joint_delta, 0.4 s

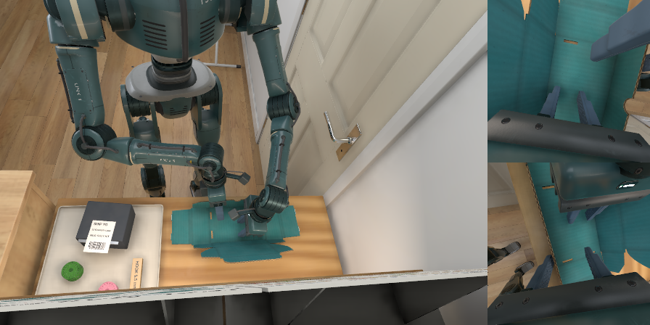R joints 38 9 -67 89 25 -84 -11, 446 27 55, 30 10 -95, 93 -25 27, 60. L joints 43 11 -47 59 50 -83 -78, 515 82 17, -6 -24 -97, -96 29 -1, 33. Torso joints 494. Base. Camera 763 -159 875, -46 32 -83, 36 92 16

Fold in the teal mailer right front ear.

R489496507518524475506500 L492496497480497520488501 T499 B500500500
